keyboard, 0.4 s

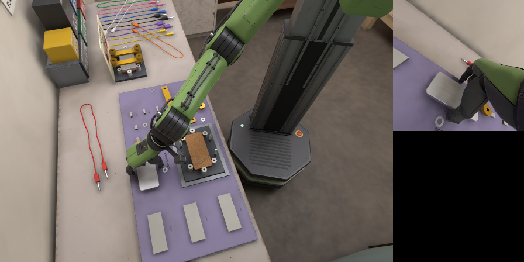R -153 698 275, 0 100 0, -97 0 -26, 49, tips 15 3 124, 15 90 126, 7 43 74, -10 40 66. Base. Camera 728, 0 86 51, 100 -1 0

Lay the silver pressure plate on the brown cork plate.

> x8 thumb 0 5 0 index 0 -4 0
